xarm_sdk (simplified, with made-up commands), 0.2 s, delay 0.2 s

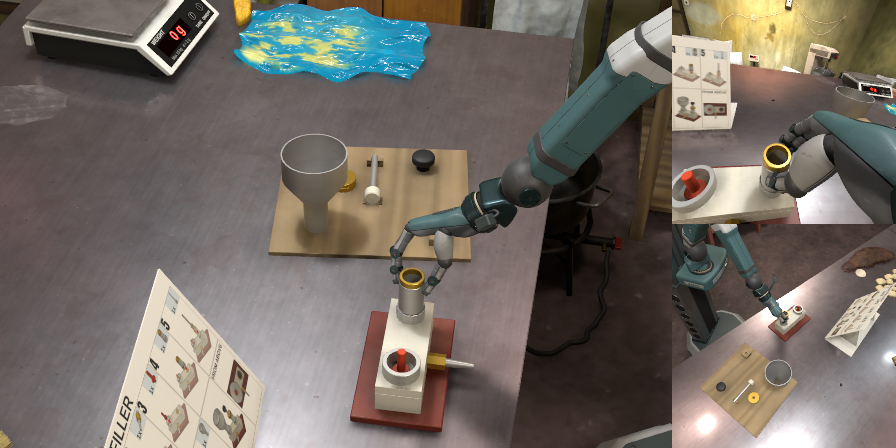R 582 -161 141, 43 30 -85, 57 -82 0, 30, tips 13 22 124, 24 68 126, 7 67 124. Base. Camera 1095 990 1334, -24 -72 -65, -94 33 -1
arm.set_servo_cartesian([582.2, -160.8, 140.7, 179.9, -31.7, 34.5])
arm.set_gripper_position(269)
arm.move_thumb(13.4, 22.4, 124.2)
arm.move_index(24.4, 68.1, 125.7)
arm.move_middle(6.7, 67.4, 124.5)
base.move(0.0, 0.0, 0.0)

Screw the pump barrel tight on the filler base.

arm.set_servo_cartesian([582.8, -160.3, 140.9, 179.9, -33.8, 33.1])
arm.set_gripper_position(140)
arm.move_thumb(21.5, 61.4, 108.2)
arm.move_index(20.9, 47.0, 118.2)
arm.move_middle(5.8, 52.9, 119.8)
